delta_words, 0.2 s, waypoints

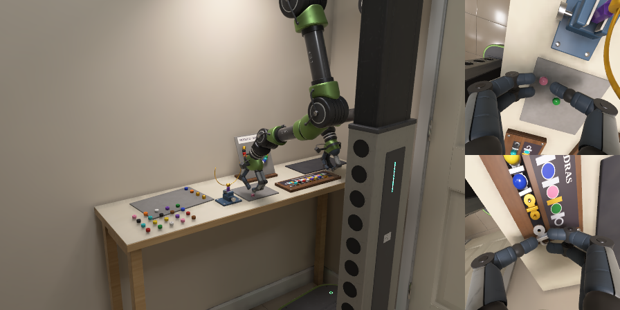R 457 650 1890, 5 100 6, -37 -4 93, 11, tips 0 -15 129, 12 15 131, -12 12 130. L 74 650 1646, -5 99 -12, -72 5 70, 20, tips 0 19 129, 12 -18 131, -12 -18 131. Base. Camera 1487, 0 29 96, 100 1 0

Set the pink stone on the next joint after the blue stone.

R right 4 down 5 near 4 tipnear 1 cw 1 close 2t500501500i500498499m500500499 L away 1 tipaway 0 open 1t500500500i500500500m500500500
